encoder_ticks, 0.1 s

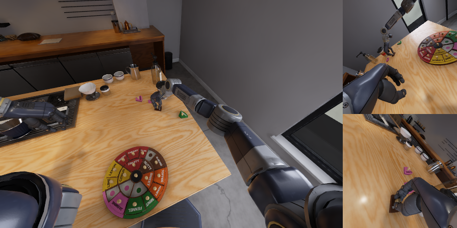R joints -11 74 -69 26 84 -51 -32, 649 117 976, 0 0 -100, 51 86 0, 6, tips 15 35 125, 24 55 126, 6 57 126, -10 40 66, -21 39 59. L joints 98 84 -70 84 117 -96 -65, 348 460 1152, 0 -1 -100, -54 84 0, 15, tips 15 -32 125, 24 -62 126, 6 -62 125, -9 -40 66, -21 -39 59. Torso joints 673. Base. Camera 111 5 1531, 65 2 -76, 3 -100 0
1927,2892,1259,2340,2999,1464,1681,6,15,35,125,24,55,126,6,57,126,-10,40,66,-21,39,59,3161,3007,1257,3005,3384,954,1305,15,15,-32,125,24,-62,126,6,-62,125,-9,-40,66,-21,-39,59,673,0,0,2048

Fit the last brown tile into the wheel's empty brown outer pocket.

1926,2892,1259,2339,2999,1464,1680,3,15,37,124,24,54,125,6,57,126,-10,40,65,-21,39,59,3161,3007,1257,3004,3384,954,1305,15,15,-32,125,24,-62,126,6,-61,125,-9,-40,66,-21,-39,60,673,0,0,2048
